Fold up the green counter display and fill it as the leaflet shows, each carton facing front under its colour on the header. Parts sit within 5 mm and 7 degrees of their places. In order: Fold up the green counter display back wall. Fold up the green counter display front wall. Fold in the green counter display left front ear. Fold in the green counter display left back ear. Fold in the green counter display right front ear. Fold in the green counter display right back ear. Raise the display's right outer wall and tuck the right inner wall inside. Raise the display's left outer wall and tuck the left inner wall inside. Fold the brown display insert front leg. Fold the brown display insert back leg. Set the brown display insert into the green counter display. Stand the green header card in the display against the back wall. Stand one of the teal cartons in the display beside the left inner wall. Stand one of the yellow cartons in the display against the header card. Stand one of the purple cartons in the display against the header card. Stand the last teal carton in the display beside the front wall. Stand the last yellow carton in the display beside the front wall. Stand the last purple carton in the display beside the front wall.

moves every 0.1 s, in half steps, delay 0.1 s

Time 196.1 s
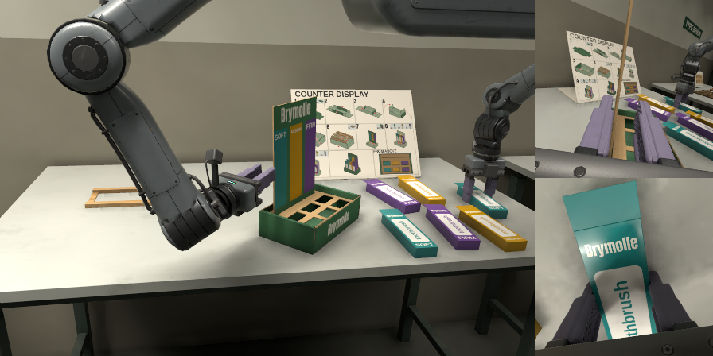C521 R653624539500600500600500506051e685503496 L501583472556487582582499443026e439519405

R500488500 L479504513491494505500
R500474500 L456506525480488511500
R499454503e516472499 L438508535475486514500
R496438499501500502500e525464492 L431510539471484516500
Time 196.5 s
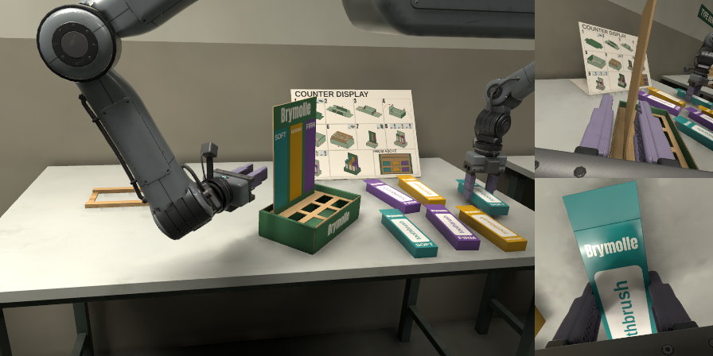C521 R653618539500600500600500506051e688499496 L493584476550501586586498450026e433512406

R482444491507498508500e531466479 L429510540470484518500
R462458481514496512500 L426510539470484518500
R438460472523492518500 L424510538470482518500
R425454470526490523500 L426510539470482518500
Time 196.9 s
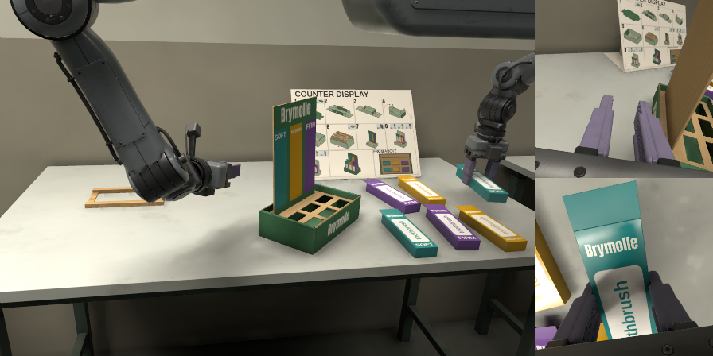C521 R645607536491599511599508510051e695493489 L477586485537527589592500461026e427498408

R422452467528490522500 L428510536470484518500
R417450466528488522500 L426510537470484518500
R413452465528488522500 L426508537470482516500
R411454466530488522500 L428508536470482516500
